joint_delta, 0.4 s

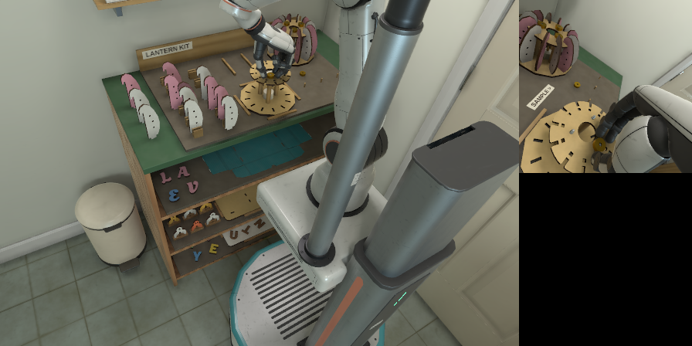R joints -9 11 112 -62 85 96, 535 -63 1011, 0 1 -100, -10 -100 -1, 26, tips 21 43 176, 34 90 178, 9 90 178, -14 57 94, -30 55 84. Torso joints 533. Base. Camera -336 526 1699, 55 -37 -75, -49 -87 7

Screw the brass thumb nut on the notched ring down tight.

R502506498501502507491t500504500i500495500m500495500r500500500l500500501 B500500500
